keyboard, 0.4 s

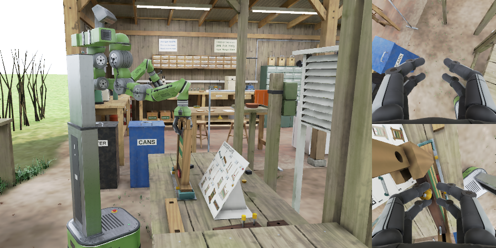R -16 338 1608, 1 100 0, -99 1 13, 11, tips 19 -15 144, 18 12 143, -18 12 143, -18 -13 143. L -230 155 2643, 37 82 44, 48 23 -85, 37, tips 18 27 147, 18 -26 146, -18 -26 146, -18 26 146. Base. Camera 1364, 0 18 98, 100 -1 0

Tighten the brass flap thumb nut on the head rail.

R> a2 s3 z17 thumb 0 -1 0 index 0 3 1 middle 0 3 1 ring 0 -3 0 L> x1
